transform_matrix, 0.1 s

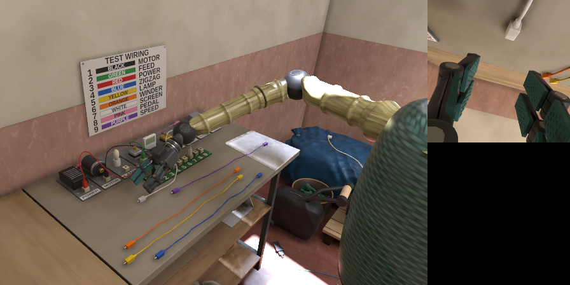R 827 19 78, 18 85 -50, -98 21 0, 55. Base. Camera 239 750 773, 36 -79 -50, -89 -46 7
matrix: -0.106 -0.978 0.182 0.827 -0.490 0.211 0.846 0.019 -0.865 0.000 -0.501 0.078; gripper: 0.055
base: 0.000 0.000 0.000

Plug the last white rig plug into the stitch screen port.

matrix: -0.105 -0.978 0.182 0.827 -0.491 0.210 0.846 0.019 -0.865 0.000 -0.502 0.073; gripper: 0.024
